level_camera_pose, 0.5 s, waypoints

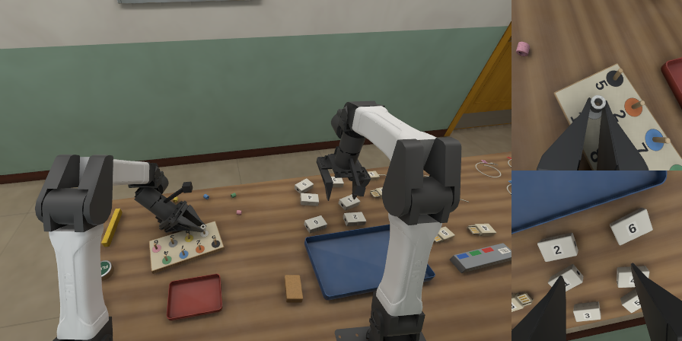R 250 534 493, -2 100 1, -100 -2 -8, 75. L -160 607 437, 71 67 -22, -29 -1 -96, 15. Camera 1453, 0 66 75, 100 0 0
R563634373498600501400498492075 L460652359571567478471499404015

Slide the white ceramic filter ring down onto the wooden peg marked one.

L460653359571567478471499404014
